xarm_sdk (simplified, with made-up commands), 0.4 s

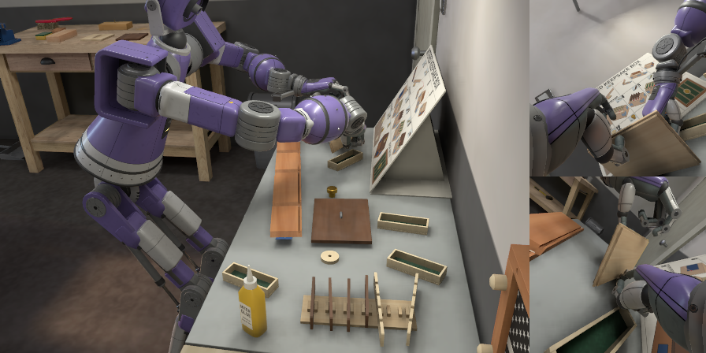R 567 99 861, 8 14 -99, 2 99 14, 0, tips 32 78 95, 29 111 121, 6 40 64, -10 37 59. L 529 186 971, 68 -14 -72, -70 18 -69, 20, tips 17 -22 106, 17 -71 108, 6 -43 74, -10 -40 66. Base. Camera 633 -1273 1507, -21 86 -46, 98 21 -6
right.set_servo_cartesian([567.1, 98.9, 861.2, 171.7, 4.7, 178.4])
right.set_gripper_position(0)
right.move_thumb(32.5, 77.9, 94.6)
right.move_index(29.3, 110.5, 121.4)
right.move_middle(5.6, 39.8, 63.8)
right.move_ring(-9.7, 37.4, 58.7)
left.set_servo_cartesian([529.4, 185.6, 971.3, -136.1, 1.4, -102.7])
left.set_gripper_position(177)
left.move_thumb(16.8, -22.2, 106.5)
left.move_index(16.7, -71.4, 107.7)
left.move_middle(5.8, -43.1, 73.9)
left.move_ring(-9.9, -40.3, 66.1)
base.move(0.0, 0.0, 0.0)

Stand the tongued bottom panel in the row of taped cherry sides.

right.set_servo_cartesian([567.1, 98.7, 860.8, 171.8, 4.7, 178.4])
right.move_thumb(32.7, 77.7, 94.8)
right.move_index(28.3, 110.5, 121.4)
right.move_middle(5.6, 39.0, 64.5)
right.move_ring(-9.6, 37.4, 58.6)
left.set_servo_cartesian([541.3, 178.3, 973.6, -136.0, 1.4, -102.7])
left.move_thumb(16.7, -22.5, 106.4)
left.move_index(16.5, -71.2, 107.7)
left.move_middle(5.8, -43.1, 74.0)
left.move_ring(-9.9, -39.9, 65.7)
base.move(0.2, 0.0, 0.0)
